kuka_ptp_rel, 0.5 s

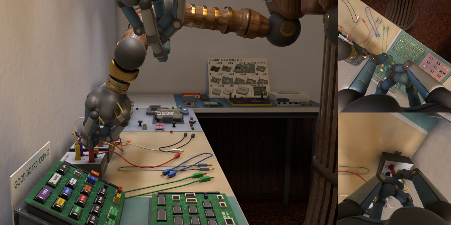R joints 1 99 -110 88 76 -81 116, 727 117 98, 39 -20 -90, 80 -41 44, 0, tips 0 20 148, 9 5 172, 0 -24 107, -11 6 173. L joints 73 108 -79 103 132 -97 22, 543 365 365, -23 -29 -93, -95 25 15, 0, tips 0 -20 148, 20 0 179, 0 24 107, -20 0 179. Torso joints 298. Base. Camera 581 1174 383, -6 -98 -18, -100 6 0

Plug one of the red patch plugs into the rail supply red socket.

R: PTP_REL {A1 0.51, A2 0.83, A3 0.91, A4 0.84, A5 0.41, A6 -0.83, A7 -0.05}
R: SET_thumb({thumb_x 0.0, thumb_y -0.2, thumb_z 3.1})
R: SET_index({index_x -1.8, index_y 2.5, index_z -1.7})
L: PTP_REL {A1 0.54, A2 0.08, A3 0.33, A4 0.77, A5 0.11, A6 0.23, A7 0.22}
L: SET_thumb({thumb_x 0.0, thumb_y -0.6, thumb_z 0.9})
SET_torso({t1 1.2})
SET_base({forward 0.3, left 0.1, turn_left 0.01})
